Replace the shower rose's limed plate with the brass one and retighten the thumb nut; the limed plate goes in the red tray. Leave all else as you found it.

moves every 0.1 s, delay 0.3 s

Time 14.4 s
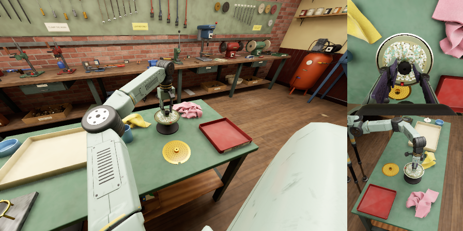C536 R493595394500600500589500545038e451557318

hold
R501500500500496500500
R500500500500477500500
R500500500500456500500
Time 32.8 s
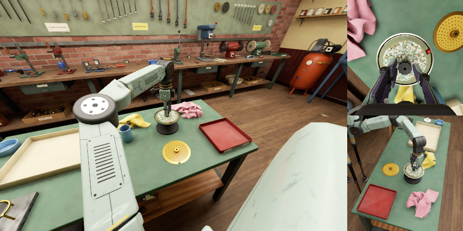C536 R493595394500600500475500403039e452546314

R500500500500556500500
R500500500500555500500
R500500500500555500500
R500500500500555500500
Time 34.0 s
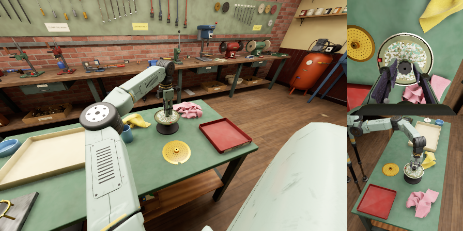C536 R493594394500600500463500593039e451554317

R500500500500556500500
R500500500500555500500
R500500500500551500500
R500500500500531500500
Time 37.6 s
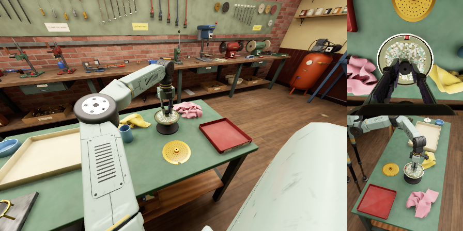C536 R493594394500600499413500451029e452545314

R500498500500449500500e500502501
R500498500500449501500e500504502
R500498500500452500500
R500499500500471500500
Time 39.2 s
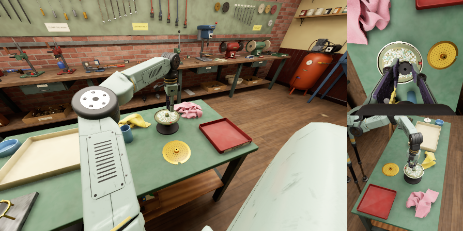C536 R502586390500600501522500402029e456539313

R525537488499519500500
R513548494499519499500
R507551496500519499500
R503549498500518499500
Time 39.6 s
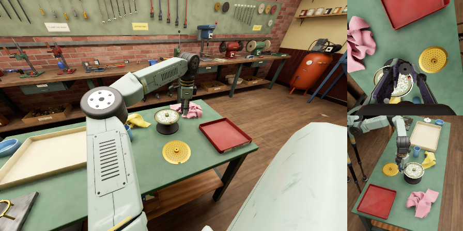C536 R520587380499600501493501400029e459542316

R502545499500516500500
R501536500500512500500
R500525500500507500500
R500514499500503500500
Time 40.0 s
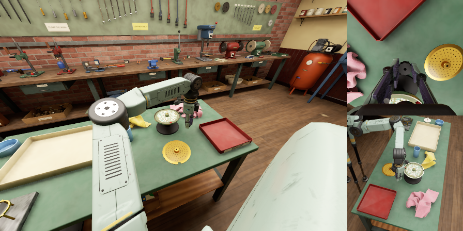C536 R525609378500600500465500406029e456552319

R500509500
R499504500
hold
R499502500500500500500
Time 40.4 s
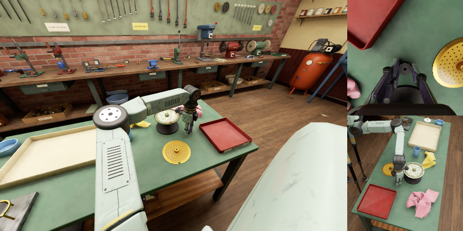C536 R525621378500600499453499412029e455558320

hold
R500502500500500500515
hold
hold
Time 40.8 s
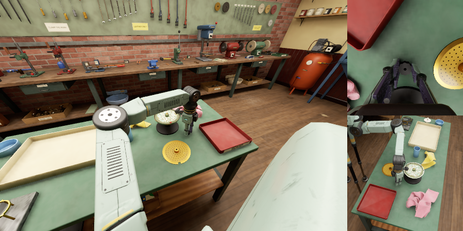C536 R525621378501600500453500412029e455558320

hold
hold
hold
R500498500
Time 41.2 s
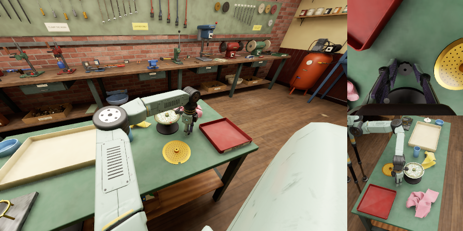C536 R525622378500600500453500412044e455559320

R500491500
R500483500500501500500
R499472500500506500500
R499464501500512500500
R499458501500516501500
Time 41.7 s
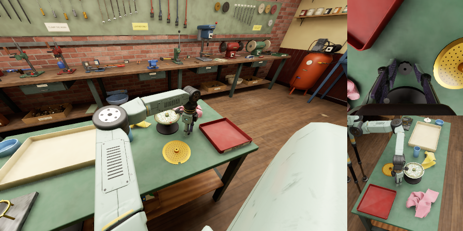C536 R525620378501600500453500412044e455558320

R498456501500517501497
R495455502500517500500
R490458505500517500500
R478475512500517500500
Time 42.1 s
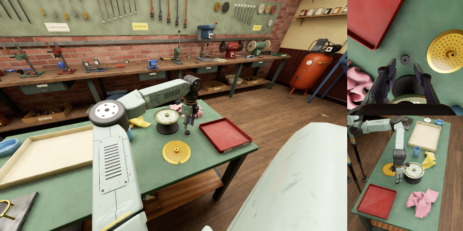C536 R524605378500600500440500420044e456552319

R466492518500518500500
R459501521499517500500
R458501521500517500500
R462501519500516501500
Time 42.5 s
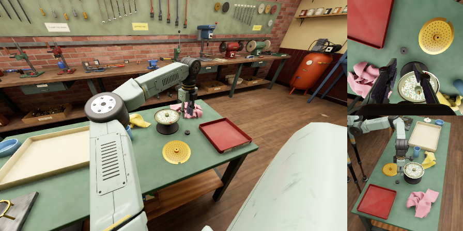C536 R519589381500600500421500439041e457546317

R466503517500514501500
R474504514500511500500
R482504510501508500500
R491502505
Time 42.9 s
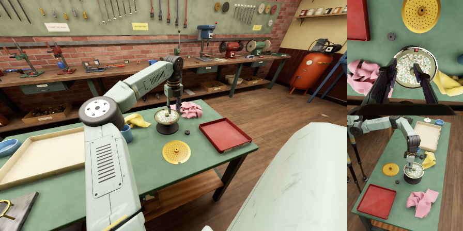C536 R502589389500600499408500461041e453549316

hold
R500500500
hold
R500501500
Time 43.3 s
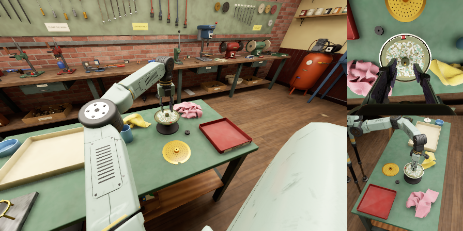C536 R493590394501600500404500472041e452550316

R500505500500501500500
R500510500
R500515500
R500516500
R500513500
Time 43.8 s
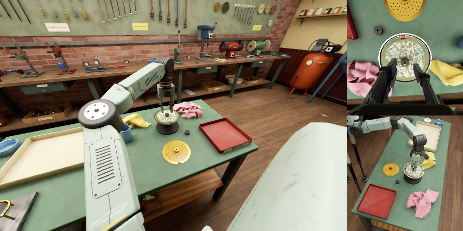C536 R493592394500600500404500473041e452551316

R500509500e497508501
R500505500
hold
hold
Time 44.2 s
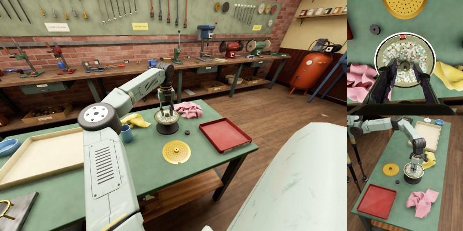C536 R493598394500600500404500473041e450554316

R500500500500500500472
hold
hold
hold
hold
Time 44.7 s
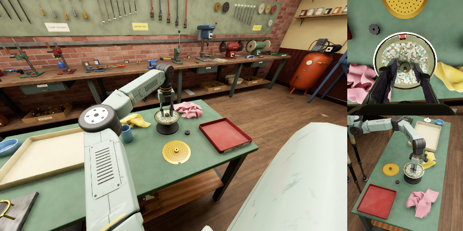C536 R493599394500600500404500473040e449555317

hold
hold
hold
hold
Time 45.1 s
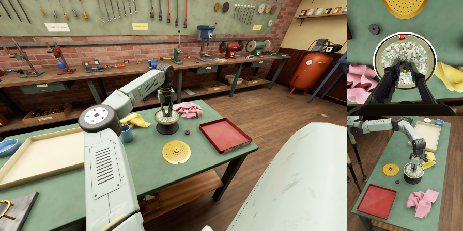C536 R493599394500600500404500473024e450555317

hold
R500493500
R500486500
R500480499
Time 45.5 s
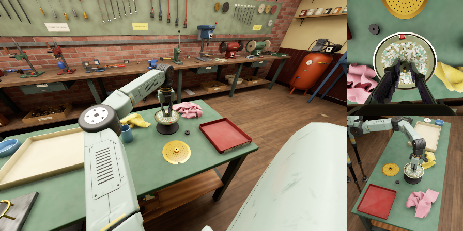C536 R493599394500600500404500473024e450555317

R501478499
R508477498500505500500
R518478496500511501500
R532484493500517501500
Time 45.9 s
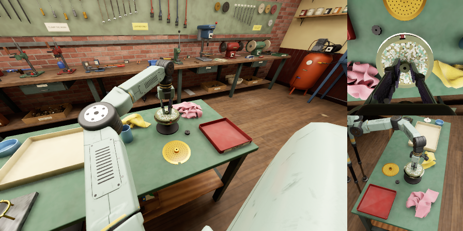C536 R493593394500600500404500473024e451553316

R543491491500522500500
R548496490500524500500
R549498489500523500500
R551499488500524499500
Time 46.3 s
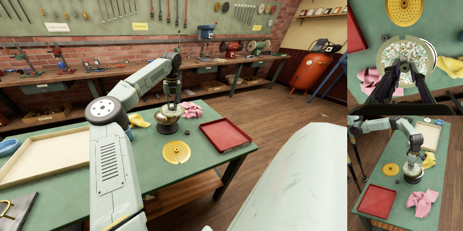C536 R504586392500600500400500493024e456549318

R550501489500524499500
R550502489500524500500
R550503489500524500500
R549505489500524499500
